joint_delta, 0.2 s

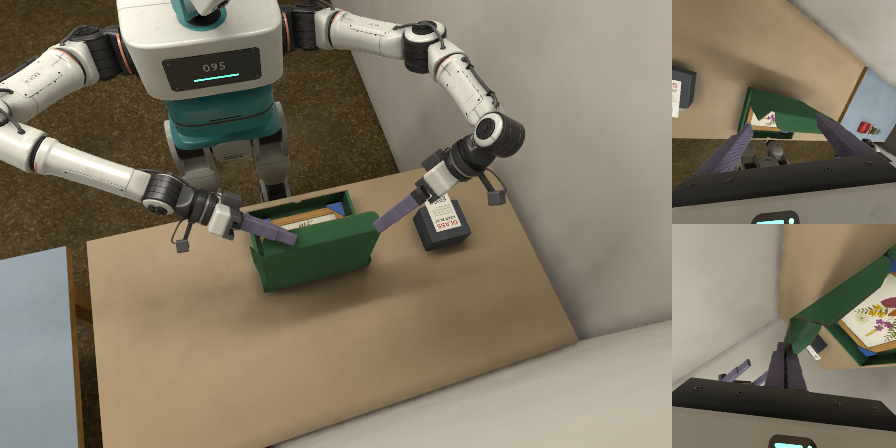R joints 117 32 -121 106 -72 2 129, 539 70 1140, 40 83 -39, -70 0 -72, 2. L joints 118 39 -105 46 132 -102 41, 561 289 1200, 0 -47 -88, 46 -79 42, 118. Torso joints 398. Base. Camera 855 -7 1959, -36 20 -91, 28 95 10

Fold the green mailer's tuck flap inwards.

R612414326532565314470498 L500499500498500499499500
